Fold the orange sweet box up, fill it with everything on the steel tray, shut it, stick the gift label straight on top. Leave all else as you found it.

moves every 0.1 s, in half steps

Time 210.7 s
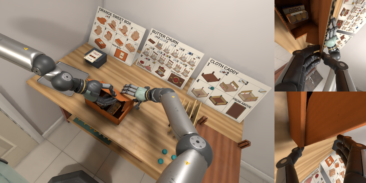C552 R522683379440570539429431514092t500444645i523554647m500553647r477554647e559601278 L497649351580557520537429560000t500508644i523493646m500494647r477494646e370581357

hold
hold
R501496498498504506500 L499504491519498488500
R503494499494510511500 L497510486539496476500
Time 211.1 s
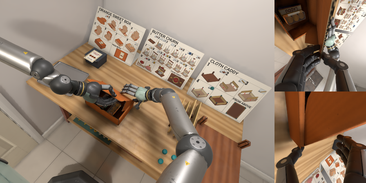C552 R523683379439569539431429517092t500444645i523554647m500554647r477554647e559601277 L497650350583551525532421553000t500508645i523492646m500494647r477495646e369584357

R503494499491510512500 L493514485542494473500
R502494501491508512500 L492514488541492477500t500472482i500515493r500514493
R503498499495506509500 L492518488541492477500e513620483
R501498498498504506500 L492528488541492477500i500517492r500512494
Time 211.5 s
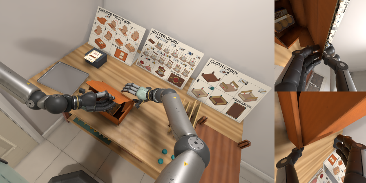C552 R523682379436566539438426524092t500444645i523554647m500554647r477554647e559603278 L496653348588527540516406529000t500509645i523491646m500494647r477497645e368606354

R501496498499502504500 L491532490540492479500
L492534493537494480500m500518491r500510495
L494534498532496482500
L497536501529500485500
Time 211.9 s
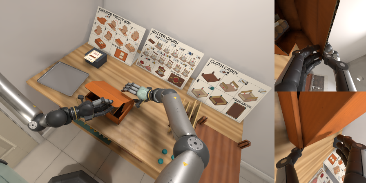C552 R523682380436566540438425524092t500443645i523554647m500554647r477554647e558603278 L495659346589504545502400505000t500509645i523491646m500494646r477497645e373624349

L500538504524502488500
Rt500501500 L504538508519504490500
Rt500501500 L505532508515504495500
Rt500501499 L504516508i500512493r500513494
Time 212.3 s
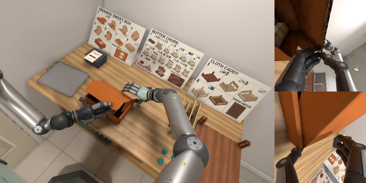C552 R523682380436566540438425524093t500443645i523554647m500554647r477554647e558603278 L495665347591493542496400493000t500508644i523495645m500494646r477493646e375631347

Rt500501499
Li500510494r500516493
hold
R496500494498502499500 L501506503496498500500t500483491i500506497m500510495r500509496
R496500492501500498500 L501516503489502507500t500498500i500501500m500501500r500501500
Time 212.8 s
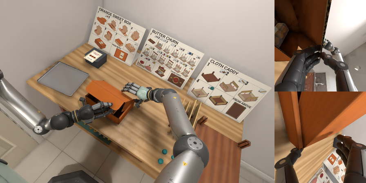C552 R523682380436566540438425524093t500443644i523554647m500554647r477554647e558603278 L495666347591494542496400493000t500509644i523495645m500494646r477493646e376631347

R496502492501498496500t500502501 L503524503483504511500t500501500i500499500m500499500r500499500
R496502492502498494500 L503524503481504512500
R496502492502496494500 L503520503478504513500r500502499
R496502492504496495500 L505516504477502515500t500498499
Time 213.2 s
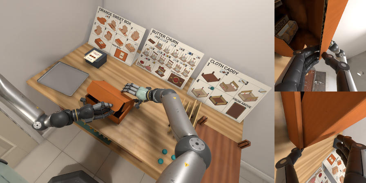C552 R523682379438567540435427520091t500445645i523554647m500554647r477554647e559603277 L495671348592507539504400507003t500512645i523494645m500492647r477491647e373626348

R498504495504498495500 L507514505475502516500t500500499i500496500m500498499r500499499
R498504495501498496500 L508512507470500519500t500504499i500492501m500492499r500494499
R498504495501498496500 L509512510466500522500t500500499i500496501m500497498r500497500
L512508513461502526500t500503499i500494501m500496498r500494500
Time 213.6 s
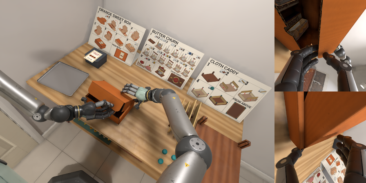C552 R523683379440568541431429517091t500445645i523554647m500554647r477554647e560602277 L496674349590526535517405527013t500516645i523489646m500485647r477488646e370619351

R498502493501500498500t500499500 L509504510461502526500
R495502492502496494500 L503508503465500525500t500507500i500493500m500495501r500494501
R492504488507494488500 L499514497470500523500m500497501r500496501
R488506487509492482500 L493520491476500519500t500508500i500493500m500495500r500494500
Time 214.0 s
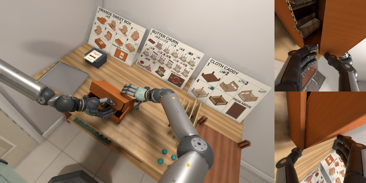C552 R523683379442570541427433513091t500445645i523554647m500554647r477554647e561601276 L497676349584548525531419550021t500520644i523482646m500482646r477483647e370607354

R488508487510492478500t500499500 L490528488480500514500t500507501i500496500m500496500r500496500e516482508
R487510489508494478500 L492532486486500510500t500508501m500497500
R487512489508496478500i500499500 L492536488491500507500
R485514488508496478500i500498500 L492536488494500504500t500508502r500499500
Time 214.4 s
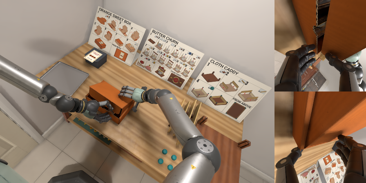C552 R521684377451575544418444505092t500444645i523556646m500554647r477554647e563598275 L494683346580557519537428558027t500523643i523478646m500478646r477479647e371606355

R486514491507496475500 L490530488497498503500
R488516493507498475500i500497501 L481518482
R489516496506500477500i500496501 L472502483
R490512498505502481500i500495501e490488511 L460492487t500502501
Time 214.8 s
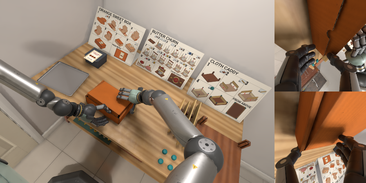C552 R520686377463579548410457501093t500443645i523557646m500554647r477554647e563596275 L490688343579558519538429560032t500528645i523478646m500478646r477478647e369609354

R490510498505502481500i500494501 L454482498t500496500
R492512499505502481500t500501500 L452478514t500495500
R494512498504502482500i500494502 L452476525
Rt500502500i500493502 L451474529
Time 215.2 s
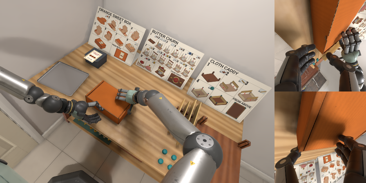C552 R519687377473581551405468501093t500443645i523557646m500554647r477554647e561594277 L480683346579558519538429560029t500525645i523478646m500478646r477478647e357604350

R497508497500502494500 L461478524
L479490511
Rt500502500i500491501
R496510499i500491501
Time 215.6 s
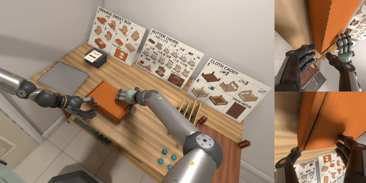C552 R519687377473581552405468501093t500443645i523557646m500554647r477554647e561594277 L475681349579558519538429560028t500524645i523478646m500478646r477478647e351601347

Rt500503500i500490501
hold
Ri500489502
Ri500489502 L500500500e509496505
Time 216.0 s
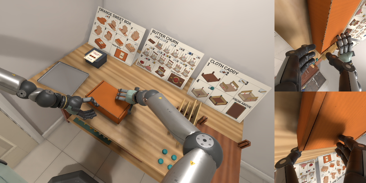C552 R519687377473581551405468501092t500444644i523557646m500554647r477554647e561594277 L475681349579558519538429560028t500524645i523478646m500478646r477478647e351601347

Ri500488502
L500500500
Rt500502501i500487502
hold
R496508499i500487502 L496498505
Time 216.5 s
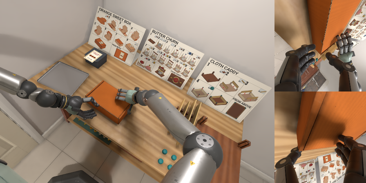C552 R519687377473581551405468501093t500443645i523556646m500554647r477554647e561594277 L475681349579558519538429560028t500524645i523478646m500478646r477478647e352600347

R501494503t500503501i500486502 L477488538508486512500
R507476509 L454476579519468524500
R513454511502502494500 L442470598526460529500
R518440504502500494500t500501500i500498500m500499500r500499500 L440470604525458531500
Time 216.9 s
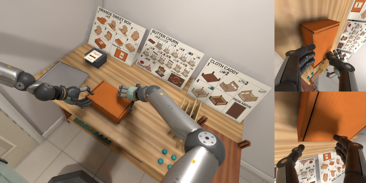C552 R521681380475582552405470502090t500445646i523544648m500554647r477554647e561591277 L464677367562566544537427558028t500524645i523478646m500478646r477478647e349596346

R525438490500490489500i500505499m500501500r500501500 L445474603524462528500e519470518
R531446480499480480500t500505500i500499499m500498500r500497500 L450476607524466522500t500499500i500501500m500501500r500501500
R538462472497470469500t500501500i500501499m500500499r500499500 L456486614519476511500
R539474465495462462500t500503500i500497500m500496500r500496500 L462496620516486502500t500498500
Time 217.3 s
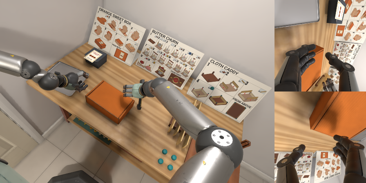C552 R529671375481586547402487485087t500448646i523545647m500553647r477552647e563580275 L453673392542564564534423554027t500523645i523479646m500479646r477479647e350592347

R539476463494458457500t500505500i500496500m500494500r500494500e486438503 L465502623515494495500t500497499i500501500r500501500
R539478463494456457500t500509499i500494499m500491500r500491499 L469502623514496492500t500498500m500501500r500501500
R539478463494458457500t500511500i500492500m500489500r500489500 L470500621514498492500t500497499i500501500
R537480465496462460500i500490500m500488500r500488500 L472500622515498493500t500499500e524504515
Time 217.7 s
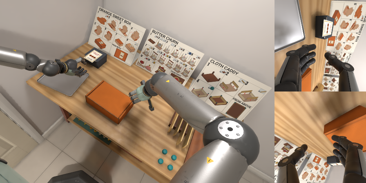C552 R537666368496592540413516454069t500456645i523538647m500543647r477543646e561567274 L446673420543555572528416547023t500521645i523480646m500480646r477480646e350594347

R527486474495472473500t500507500i500495500m500488500r500488500 L473500620514498492500t500498500r500501500e530510517
R517492483497484484500t500506500i500495500m500490500r500490500e495490502 L473500618514498492500t500495498i500502499m500502499r500503499e535516520
R507496492499494491500t500508500i500496500m500495500r500495500e500502500 L481502574508498495500t500500501i500500501m500499500r500500501
R502500494499498497500t500505500m500496500r500496500 L495498524t500501500i500501500m500501500r500501500
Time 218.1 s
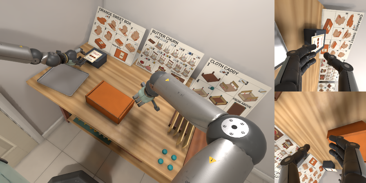C552 R541665365502592538421525444052t500463645i523532647m500533647r477532647e560563274 L442674440544548576524412541021t500519644i523481647m500480646r477481647e355595350

Rt500505500r500498500
Rt500505499i500497500m500497500r500497500
Rt500511498i500494499m500494499r500494499 Lt500501500
R501498498t500502500i500500499m500499500r500499500
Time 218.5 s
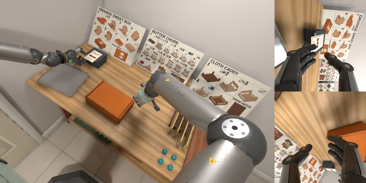C552 R541665365502593538421525444041t500470644i523528646m500528646r477528646e560563274 L442674440544547576524412541022t500520645i523481646m500481646r477481646e355595350

Ri500502500m500501500r500501500
L501498496
Rt500498500
hold
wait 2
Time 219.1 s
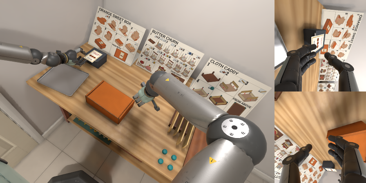C552 R541665365502593538421525444045t500468645i523530647m500530647r477530646e560563274 L442674440544547576524412541022t500521645i523481646m500481646r477481646e355595350

L504528501514500492500t500499500
L507558505526500486500t500496499i500502500m500501500r500502500
L508570507529498485500t500500501i500499500m500499500r500499500
L510556512527498484500t500497499i500502500m500501500r500502500
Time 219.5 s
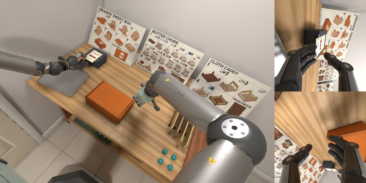C552 R541665365502593538421525444045t500468645i523530647m500530647r477530646e560563274 L443683442547533582517405528020t500519644i523482646m500481646r477482646e362606352

L513540516525500486500t500500501i500501500r500501500
L516520521519500488500t500497500i500504500m500504500r500504500
L517508523517500489500i500504500
L515504523516500491500t500499500i500499500m500499500r500499500
